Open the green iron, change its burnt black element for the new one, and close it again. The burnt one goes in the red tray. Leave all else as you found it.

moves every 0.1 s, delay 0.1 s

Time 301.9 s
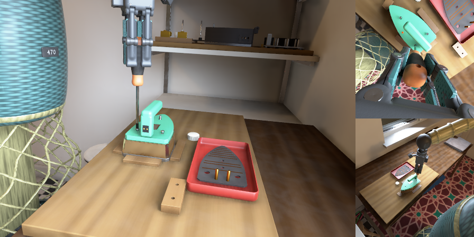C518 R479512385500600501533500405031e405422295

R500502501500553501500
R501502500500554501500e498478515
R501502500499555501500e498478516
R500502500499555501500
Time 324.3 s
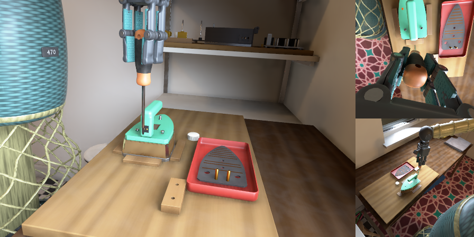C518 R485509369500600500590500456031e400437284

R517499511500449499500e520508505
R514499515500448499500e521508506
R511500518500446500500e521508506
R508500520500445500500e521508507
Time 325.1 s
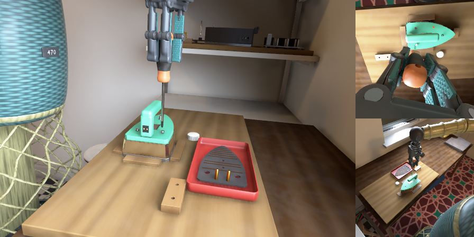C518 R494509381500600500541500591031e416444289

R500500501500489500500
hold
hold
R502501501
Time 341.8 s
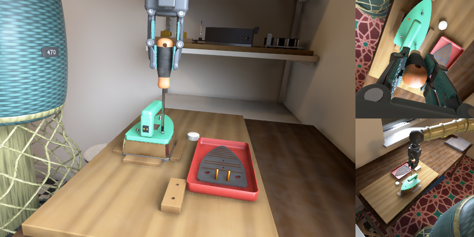C518 R493512381500600500600500504031e416441290

R499502502500553500500e498486506
R500502502500553500500
R500502502500553501500e499485507
R501502502500553501500e500487507
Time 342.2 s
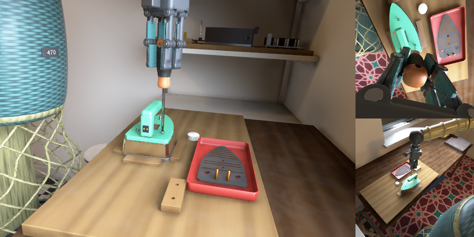C518 R493512382500600500565500424031e415434293

R501502502500553501500
R501502502500553500500e499484508
R501502502500552500500
R501501501500553500500e499483510
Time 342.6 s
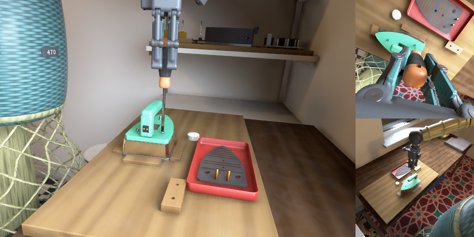C518 R494512383500600500492500400031e414427296

R501501501500553500500
R501501501500552500500e498483511
R502501501500552500500
R502501500501554500500e496480513
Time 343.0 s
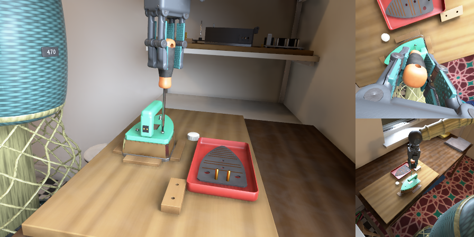C518 R494513383500600500429500429031e413419301

R502501500500555500500e496480514
R501501499500554500500
R501501499500552500500e496477517
R500501499499534500500
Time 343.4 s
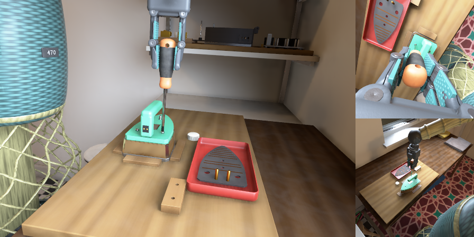C518 R495513382500600501401500513031e412410308

R500501500499512500500
R500501500500502500500
hold
R500500500500500500490
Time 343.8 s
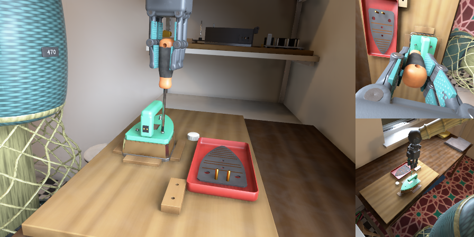C518 R495513382500600500406500534031e411406311

R500498501
R500495501500497500500
R500494502500478500500e501509492
R499496502500457500500e503520484
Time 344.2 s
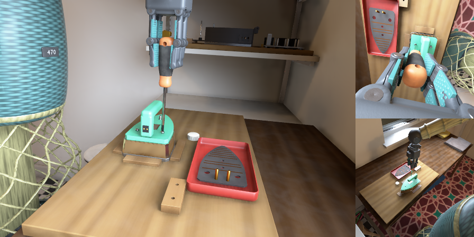C518 R495512382500600500405500532031e411405311

R499499501500448500500e504524482
R499500501500446500500e504524483
R498499501500446500500
R498500501500447500500e503521486
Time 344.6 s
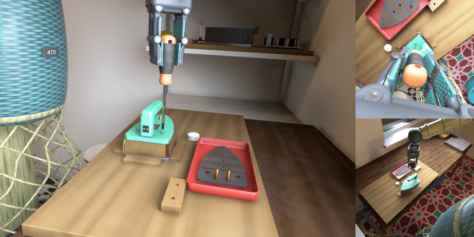C518 R494511383500600500412500452031e412415303

R499500501500448500500
R499501499500448500500e504521488
R499500500500448500500
R499500500501447500500e502519489
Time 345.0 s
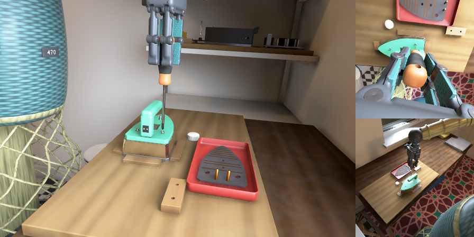C518 R494511383500600500473500404031e413423298

R499499499500447500500e502520489
R499500498500448499500
R499500499500448500500e501516491
R499500500500448500500
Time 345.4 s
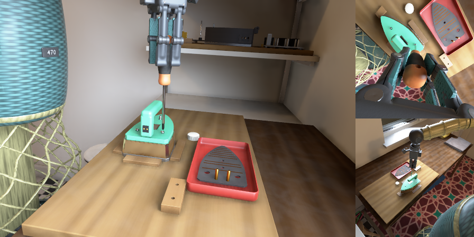C518 R493511382500600500550500413031e414431294

R500501499500448500500e503517493
R501500499500448500500
R501500498500448500500e502515494
R501500499500448500500
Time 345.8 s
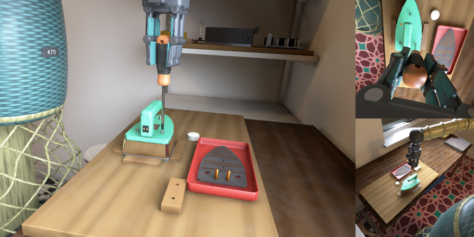C518 R493511382500600500597500475031e415438291

R501500500500448500500e503515495
R501499501500447500500
R502500500500448500500e504513497
R502500501500448500500
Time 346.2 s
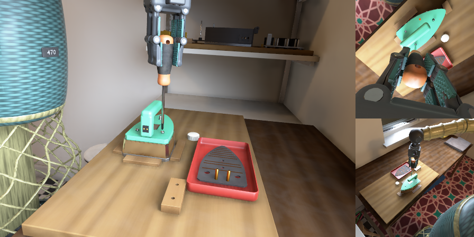C518 R494511381500600500585500552031e417444289

R502500501501448500500e504514497
R501500501500450500500
R501501501500468499500
R500501501500488500500
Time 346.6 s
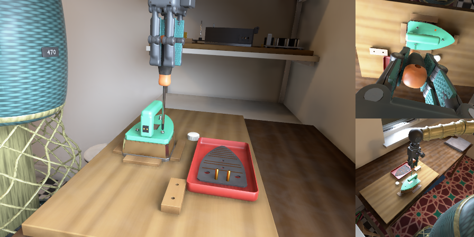C518 R494511381500600500528500596031e418449288

hold
R500501500
R500503501
R500505501
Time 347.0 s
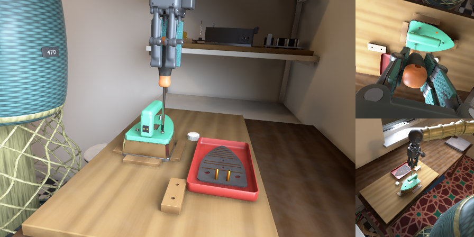C518 R494512382500600500524500597031e419450288

hold
hold
R499502500501522500505e498501499
R499502499501544500500
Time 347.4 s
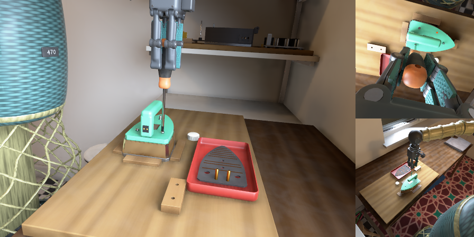C518 R494513382500600500528500596031e419450288

R498502499500552500500e495491500
R498502500500553500500
R499502501500552500500e498490503
R499502501500552500500
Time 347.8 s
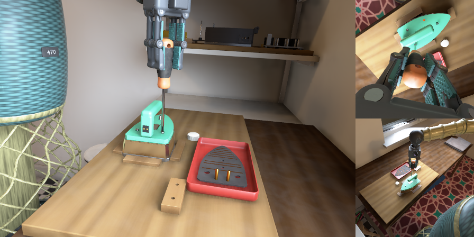C518 R494513381500600500587500549031e417446289

R499502501500551500500e498489504
R499502501500552500500
R500502502500553500500e499488505
R500502502500552501500
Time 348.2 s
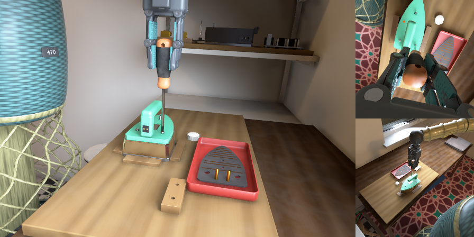C518 R493513382500600500599500484031e416441290

R500502502500552501500e499487506
R500502502500553500500e499488506
R500502502500552500500
R501502502500552501500e499485507
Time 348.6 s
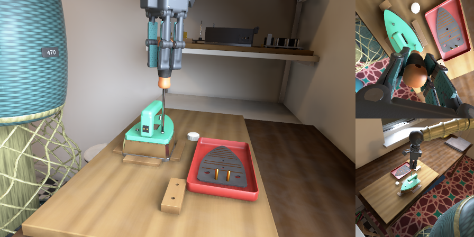C518 R493513382501600500549500413031e415435293

R501502502500553501500
R501502502500552501500e499485508
R501501501500552500500
R501501501500553500500e498484509
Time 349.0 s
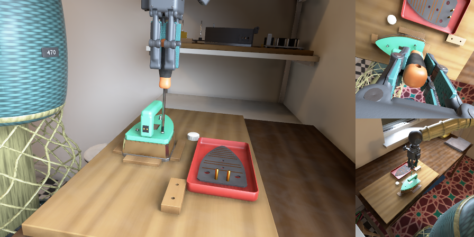C518 R494513383500600499472500404031e414427296

R502501501501553500500
R502501500501553500500e497482510
R502501500500553500500e498482511
R501501500500554500500
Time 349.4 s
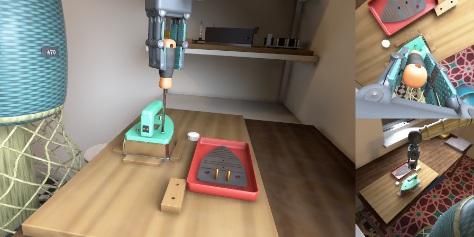C518 R494513382500600500412500453031e413419301

R501501499500555500500e495478515
R501501499500553500500e496480515
R501501499500534500500
R500501500499512500500
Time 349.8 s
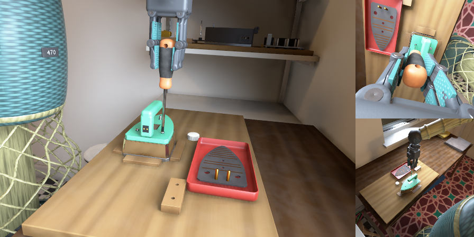C518 R495513382500600501403500523031e412410307

hold
hold
R500498500500500500490
R500495501500496500500
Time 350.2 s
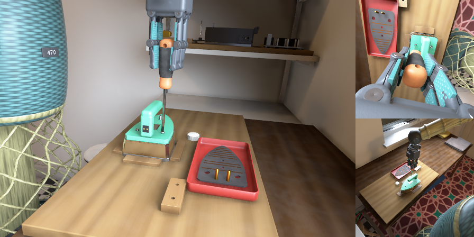C518 R495513382500600500406500534031e412408309

R499494502500476500500e501509492
R499496503500456499500e503519485
R499499501500447499500e504523483
R499500501500446500500e505523485
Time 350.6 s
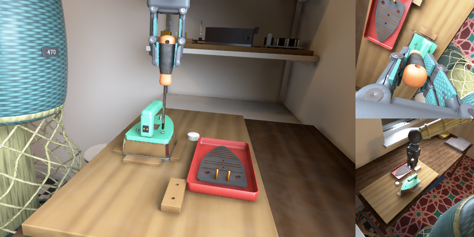C518 R494511383500600500401500489031e412412305

R499500502500446500500e505522487
R499500501500447500500e504521488
R498500500500447500500e503520488
R498500499500447500500
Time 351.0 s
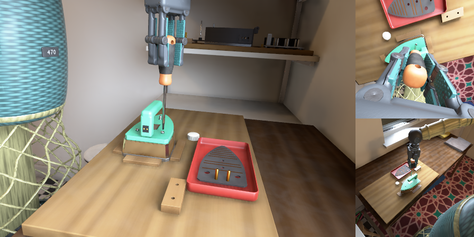C518 R494511383500600500440500420031e413422299

R498500499500448500500e502518490
R499499500500448500500e503520490
R499500499500448500500
R499500499500448500500e502516492
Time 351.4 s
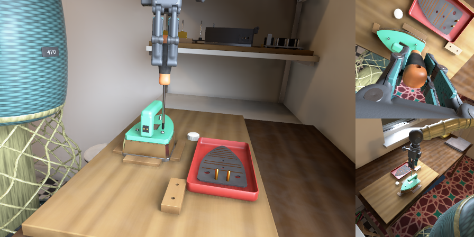C518 R493511383500600500515500401031e414430295

R499500499500448500500
R500501499500448500500e502517493
R500500499500448500500
R500500498500448500500e502516494
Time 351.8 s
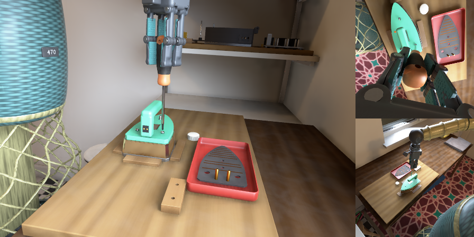C518 R493511382500600500581500441031e415437292

R501499499500448499500
R501500499500448500500e503515495
R501500500500448500500
R502500500500447500500e503513496
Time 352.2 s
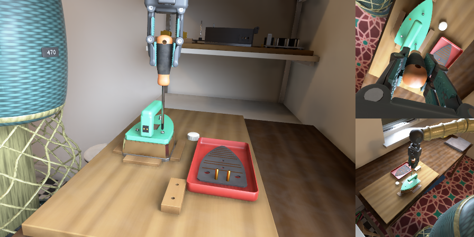C518 R493511381500600500599500516031e416443289

R502500501500447500500
R502500501500448500500e504513497
R501500501500448500500
R501500501501451500500e503512498
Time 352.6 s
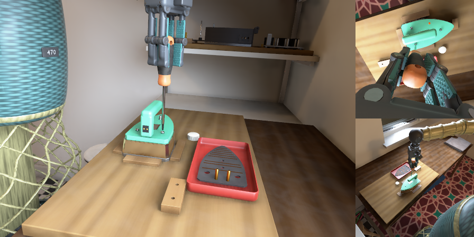C518 R494511381500600500557500582031e418448288

R501500501500470500500
R501501500500489500500
R500501501
R500501501
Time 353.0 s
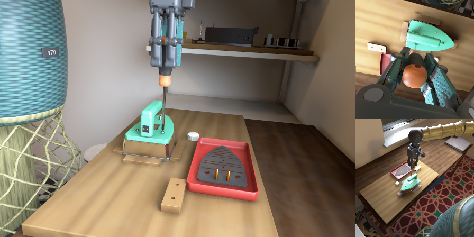C518 R495511382500600500523500597031e419451288

R500503500
R500505500
hold
R500502501
